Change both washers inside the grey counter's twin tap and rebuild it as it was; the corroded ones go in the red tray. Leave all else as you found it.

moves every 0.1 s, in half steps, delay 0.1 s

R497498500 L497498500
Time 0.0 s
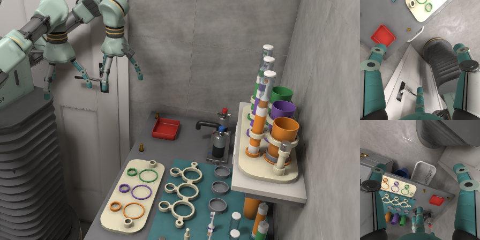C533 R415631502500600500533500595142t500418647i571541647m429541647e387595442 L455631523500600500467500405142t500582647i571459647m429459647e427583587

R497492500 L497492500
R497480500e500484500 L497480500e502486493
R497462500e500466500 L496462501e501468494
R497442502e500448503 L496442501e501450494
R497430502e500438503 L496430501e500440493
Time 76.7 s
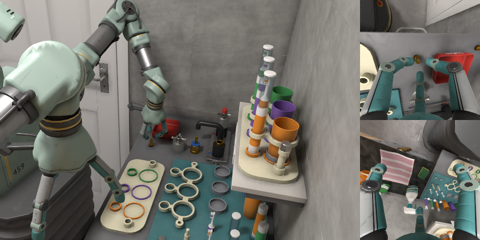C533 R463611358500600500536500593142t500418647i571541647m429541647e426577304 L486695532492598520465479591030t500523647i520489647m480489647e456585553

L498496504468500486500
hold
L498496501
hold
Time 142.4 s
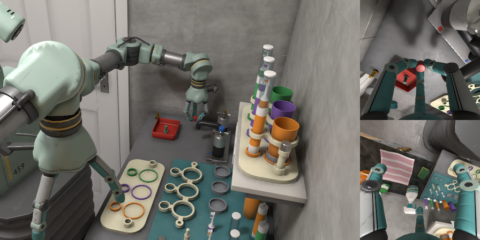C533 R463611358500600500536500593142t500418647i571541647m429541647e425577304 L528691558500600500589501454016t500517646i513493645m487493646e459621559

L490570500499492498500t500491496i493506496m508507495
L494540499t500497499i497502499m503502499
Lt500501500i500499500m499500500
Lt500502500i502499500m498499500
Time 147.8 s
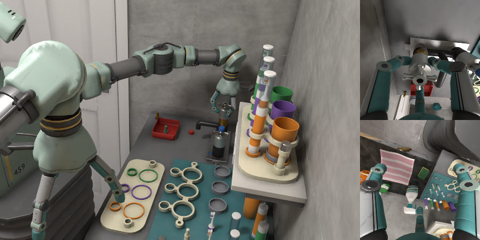C533 R463611358500600500536500593142t500418647i571541647m429541647e425577304 L559675555500600500543500410041t500527646i524486646m475485646e490617537

L463420514
L436458532
L414508545
L408558547
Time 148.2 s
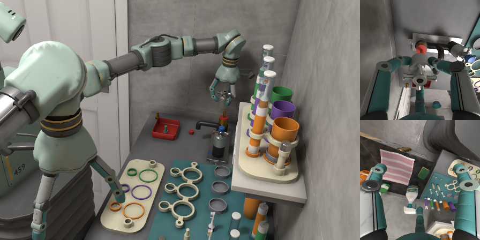C533 R464611358500600500536500593142t500418647i571541647m429541647e425577304 L556663557500600500542500409041t500527646i525486646m475485646e487611540

L417594543
L435616533
L452628523
L466632515
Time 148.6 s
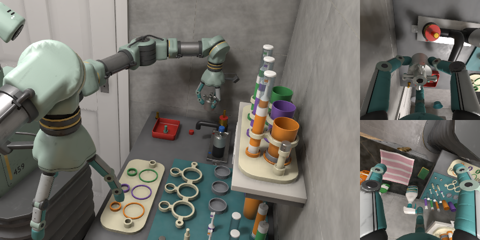C533 R463610358500600500536500593142t500418647i571541647m429541647e425577304 L543675564500600501543501409041t500527646i525486646m475485646e473617552

L476622508
L484600505
L490572503
L493548500499500498500
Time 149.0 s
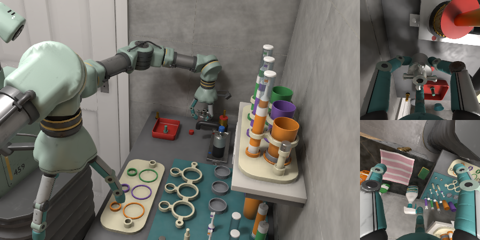C533 R464611358500600500536500593142t500418647i571541647m429541647e425577304 L539695566499600500543501409041t500527646i525486646m475485646e471622553

L494530499t500491497i489506496m511507496
Lt500499500i499501500m501501500
L497504500t500501500i501499500m499499500
Lt500503500i502499500m498499500
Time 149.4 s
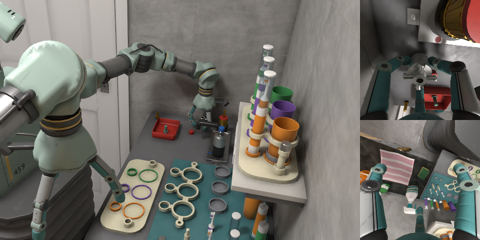C533 R463611358500600500536500593142t500418647i571541647m429541647e425577304 L538702566500600500543500410042t500528647i525486646m474485646e471624553

L499498498t500504500i503498500m497498500
Lt500508500i506497500m494497500
Lt500510500i508495500m492495500
Li507496500m494497500
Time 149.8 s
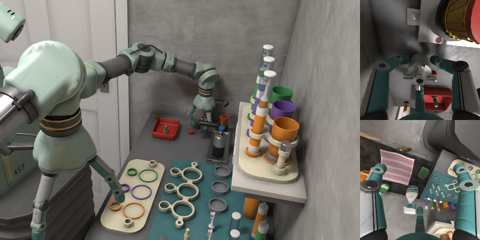C533 R463611358500600500536500593142t500418647i571541647m429541647e425577304 L539702566500600500543500410053t500534647i530483647m470482647e472624553

Lt500505500
L496494498
L496478498
L497458500
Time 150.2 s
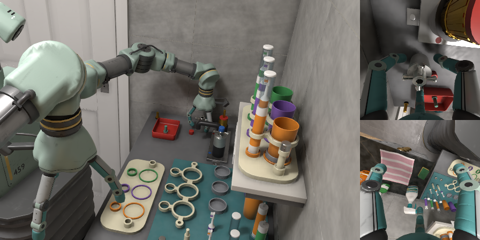C533 R463611358500600500536500593142t500418647i571541647m429541647e425577304 L539702566500600500543500409065t500541647i535480647m465480647e472624553

L497438500
L497426500500502500500
L502426496500512500500
L510434490500528500500
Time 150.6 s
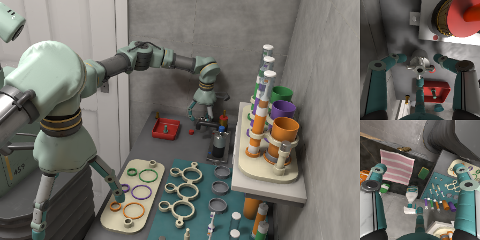C533 R463611358500600500536500593142t500418647i571541647m429541647e425577304 L539694567500600500542500409065t500541647i535480647m465480647e470622554

L519444486500540500500
L526454481500548500500t500497500i498501500m502501500
L532458479500550500500t500490500i491505500m504503500
L533460478500550500500t500495500i496502500
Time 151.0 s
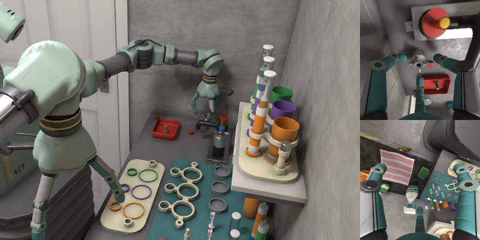C533 R463611358500600500536500593142t500418647i571541647m429541647e425577304 L542686565500600500523500403064t500540647i535480647m466480647e471621553

L535462477500550500500t500495500i496502500m504503500
L535462477502550499500t500496500i496502500m505502500
L537464476502552499500t500496500m505502500
L537466476500552500500t500494498i492505498m508504498
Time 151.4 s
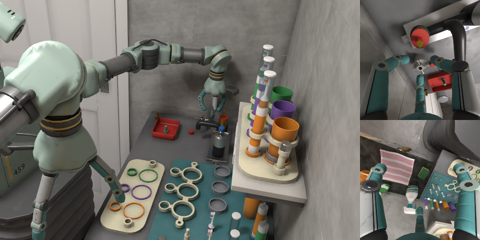C533 R463611358500600500536500593142t500418647i571541647m429541647e425577304 L548680561500600500497500400050t500532647i528484647m471483647e477619549

L538468474500552500500t500499500i499501500m501501500
L540470473500550500500m500501500
L540478473500550500500t500502501
L538488474502548499500
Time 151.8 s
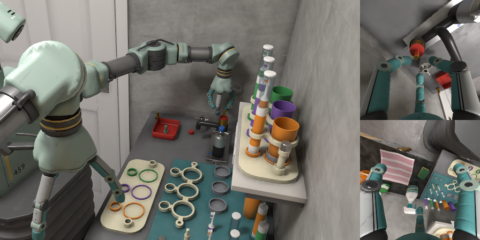C533 R463611358500600500536500593142t500418647i571541647m429541647e425577304 L554676558500600500470500405044t500530647i526485646m474485646e484617544

L527512480500538500500
L515538487502526499500
L505558494
L498564497t500497500i498501500m502501500
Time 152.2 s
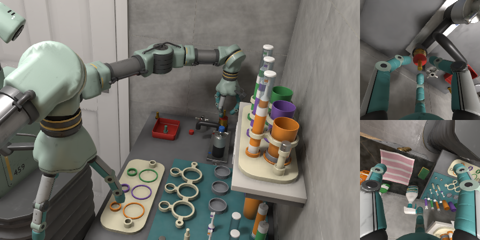C533 R463611358500600500536500593142t500418647i571541647m429541647e425577304 L559679555500600500451500413045t500530647i526485647m474485646e490617538

L496550498t500495500i496502500m504502500
L496530498t500495500
Lt500495500i496502500m504502500
Lt500495500i496502500m504502500
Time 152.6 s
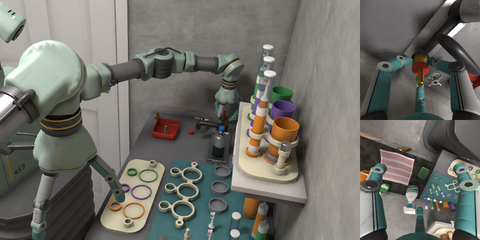C533 R463611358500600500536500593142t500418647i571541647m429541647e425577304 L559687555500600500450500413037t500526647i523487647m477487646e490621537

Lt500495500i496502500m504502500
Lt500500499i496502500m504502500
Lt500501500i496503500m500499500
Lt500489495i488507494m512507494
L496496498500498500500t500476489i475514484m525515484
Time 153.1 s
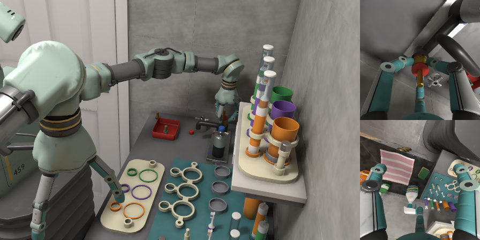C533 R463611358500600500536500593142t500418647i571541647m429541647e425577304 L559687555500600500450500413031t500524647i520488647m479488647e490621537

L496496498500478500500t500473487i472516481m529517481
L494494499500450500500t500475487
L496494498500412500500t500473485i470518478m530519479
L496494498500380500500t500470482i466519473m531523475
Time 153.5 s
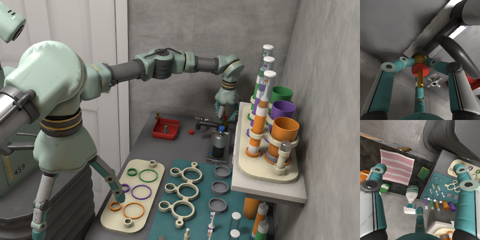C533 R463611358500600500536500593142t500418647i571541647m429541647e425577304 L559687555500600500457500410027t500522646i519490646m483487645e490622537

L499494498500358500500t500467480i461518469m531526472
L499494498502348499500i459517469m529527473
L499494498502344499500i460517469m529527473
L499494498502344499500i462519470m531526472
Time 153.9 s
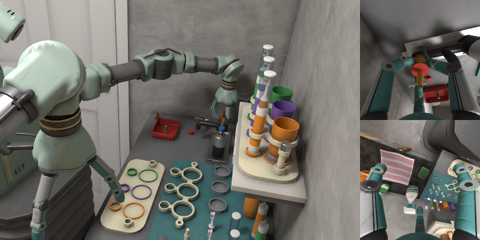C533 R463611358500600500536500593142t500418647i571541647m429541647e425577304 L559687555500600500521500402026t500521646i519491646m484487645e491622537

L496494498500344500500t500471483i468518476m529523477
L496494498500346500500t500476488i475516483m525519483
L496494498500346500500t500474486i473517481m527520481
L498494497500346500500
